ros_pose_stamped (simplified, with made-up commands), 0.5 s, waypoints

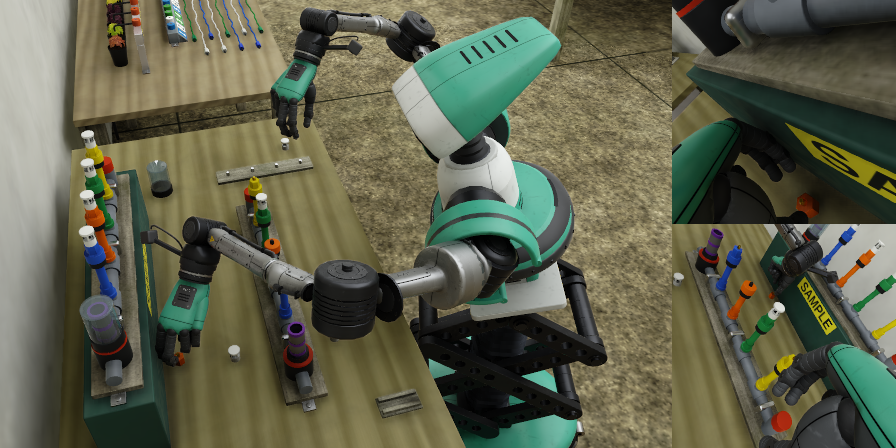R 455 -145 234, -1 5 -100, 49 87 4, 36, tips 15 21 125, 24 72 125, 6 72 125, -10 40 66, -22 39 60. L 637 312 50, 12 8 -99, -16 -98 -10, 36, tips 15 -21 124, 24 -73 126, 6 -72 125, -10 -40 67, -21 -39 59. Base. Camera 285 1020 1001, 6 -74 -67, -100 -7 -1
right_pose: {position: {x: 0.4549, y: -0.1450, z: 0.2343}, orientation: {x: -0.253, y: -0.967, z: -0.025, w: 0.011}}
right_gripper: {position: 0.0363}
right_thumb: {thumb_x: 0.0152, thumb_y: 0.0209, thumb_z: 0.1247}
right_index: {index_x: 0.0239, index_y: 0.0722, index_z: 0.1252}
right_middle: {middle_x: 0.0064, middle_y: 0.0723, middle_z: 0.1251}
right_ring: {ring_x: -0.0097, ring_y: 0.0402, ring_z: 0.0657}
right_little: {little_x: -0.0217, little_y: 0.0391, little_z: 0.0599}
left_pose: {position: {x: 0.6370, y: 0.3124, z: 0.0499}, orientation: {x: -0.994, y: 0.082, z: -0.057, w: 0.044}}
left_gripper: {position: 0.0360}
left_thumb: {thumb_x: 0.0151, thumb_y: -0.0215, thumb_z: 0.1241}
left_index: {index_x: 0.0237, index_y: -0.0728, index_z: 0.1259}
left_middle: {middle_x: 0.0060, middle_y: -0.0721, middle_z: 0.1248}
left_ring: {ring_x: -0.0098, ring_y: -0.0401, ring_z: 0.0666}
left_little: {little_x: -0.0213, little_y: -0.0387, little_z: 0.0593}
base: {forward: 0.0000, left: 0.0000, turn_left: 0.000}

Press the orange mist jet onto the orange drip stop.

right_pose: {position: {x: 0.4554, y: -0.1449, z: 0.2340}, orientation: {x: -0.253, y: -0.967, z: -0.025, w: 0.011}}
right_gripper: {position: 0.0368}
right_thumb: {thumb_x: 0.0153, thumb_y: 0.0206, thumb_z: 0.1241}
right_middle: {middle_x: 0.0063, middle_y: 0.0723, middle_z: 0.1251}
right_little: {little_x: -0.0215, little_y: 0.0391, little_z: 0.0600}
left_pose: {position: {x: 0.6378, y: 0.3123, z: 0.0194}, orientation: {x: -0.994, y: 0.084, z: -0.056, w: 0.042}}
left_gripper: {position: 0.0210}
left_thumb: {thumb_x: 0.0153, thumb_y: -0.0286, thumb_z: 0.1242}
left_index: {index_x: 0.0237, index_y: -0.0626, index_z: 0.1250}
left_middle: {middle_x: 0.0060, middle_y: -0.0646, middle_z: 0.1248}
left_ring: {ring_x: -0.0100, ring_y: -0.0400, ring_z: 0.0662}
left_little: {little_x: -0.0210, little_y: -0.0387, little_z: 0.0593}
